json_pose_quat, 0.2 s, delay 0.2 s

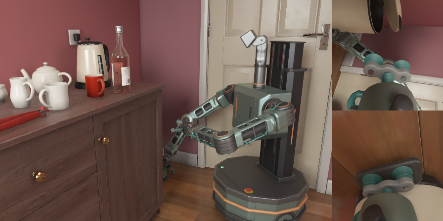R 473 -519 29, 17 -19 -97, 78 62 1, 0. L 453 -225 550, 7 -98 -19, -24 -20 95, 40. Camera 1047 1413 1133, -29 -92 -27, -95 30 -1
{"right": {"position": [0.473, -0.519, 0.029], "rotation": [0.118, 0.431, 0.893, -0.050], "gripper": 0.000}, "left": {"position": [0.453, -0.225, 0.550], "rotation": [0.629, 0.767, -0.070, 0.101], "gripper": 0.040}}

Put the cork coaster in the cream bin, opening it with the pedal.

{"right": {"position": [0.477, -0.549, 0.034], "rotation": [0.131, 0.423, 0.895, -0.057]}}
